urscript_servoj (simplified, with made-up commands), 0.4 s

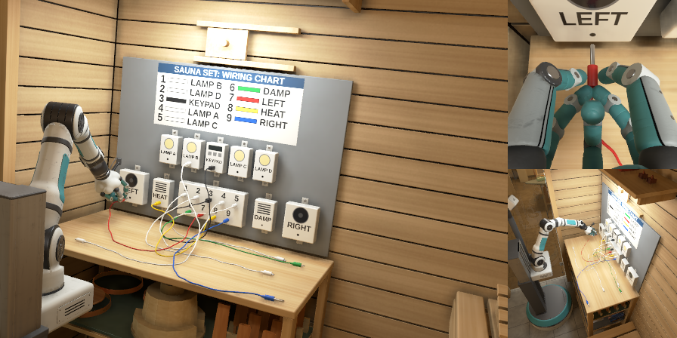R joints -26 25 94 141 -28 20, 729 249 92, 67 0 -74, -60 -59 -54, 18, tips 0 -24 147, 24 -8 147, 5 4 145, 13 -17 93, -5 -4 145. Torso joints 588. Base. Camera -893 -927 609, 92 35 -17, 37 -92 11
servoj([-0.4587, 0.4322, 1.6385, 2.4575, -0.4848, 0.3446])
rq_move(226)
set_thumb([0.000, -0.024, 0.147])
set_index([0.024, -0.008, 0.147])
set_middle([0.005, 0.004, 0.145])
set_ring([0.013, -0.017, 0.093])
set_little([-0.005, -0.004, 0.145])
set_torso([0.588])
set_base([0.000, 0.000, 0.0000])

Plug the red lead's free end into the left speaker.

servoj([-0.4485, 0.4619, 1.5943, 2.4820, -0.4898, 0.3105])
rq_move(227)
set_thumb([0.000, -0.025, 0.147])
set_middle([-0.003, -0.004, 0.137])
set_ring([0.013, -0.017, 0.094])
set_little([0.004, 0.002, 0.139])
set_base([0.000, 0.000, -0.0001])
